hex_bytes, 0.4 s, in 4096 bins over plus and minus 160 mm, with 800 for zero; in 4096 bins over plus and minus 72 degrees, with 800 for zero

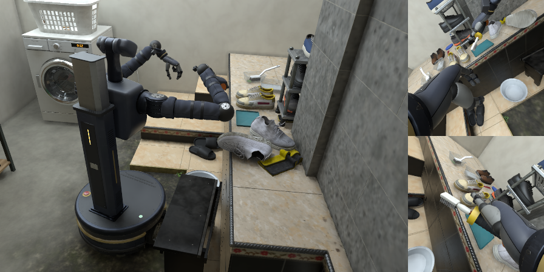R 134 731 1679, 18 98 11, 75 -20 63, 0, tips 65 96 79, 22 51 88, 5 47 83, -12 44 78, -29 46 70. L -150 709 1835, 12 98 -17, -98 14 15, 34, tips 15 -22 124, 24 -71 126, 7 -71 125, -10 -40 66, -21 -39 60. Base. Camera 1564, 3 53 85, 100 -6 0

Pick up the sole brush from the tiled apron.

800800800800800800FFF800800800800800800800800800800800800800800800800800800800800800A498008008008008008008008008008008008008008008007728027D9
